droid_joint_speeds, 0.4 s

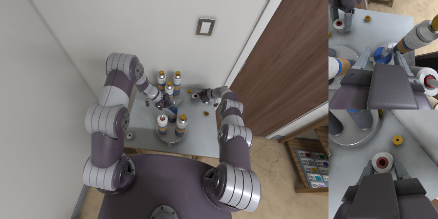R joints 12 97 -1 32 -125 -56 69, 664 -156 33, 28 64 -71, 91 -41 -1, 58. L joints -4 44 18 94 -112 -50 30, 456 4 163, -5 -70 -71, -100 9 -1, 68. Torso joints 795. Base. Camera 14 7 837, 54 6 -84, 12 -99 0

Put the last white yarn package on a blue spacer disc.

[0.00, -0.07, 0.03, 0.06, 0.01, 0.01, -0.02, 0.45, 0.01, 0.01, 0.00, 0.00, -0.02, 0.00, 0.01, 0.28, 0.000, 0.000, 0.000, 0.000]
